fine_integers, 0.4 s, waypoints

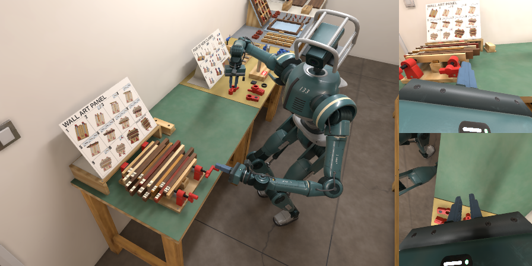R 331 -271 223, 0 0 -100, 97 -25 0, 18. L 577 168 95, 73 -69 1, -65 -70 -30, 0. Base. Camera 907 915 1059, -22 -70 -68, -95 30 1
33059,-27071,22318,-24781,-19271,-36,1820,57721,16823,9466,17404,-10197,19768,0,0,0,0

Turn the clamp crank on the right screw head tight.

33052,-27067,22290,-24784,-19272,-38,1820,59976,18968,2619,17372,-10196,19770,0,6,1,-2
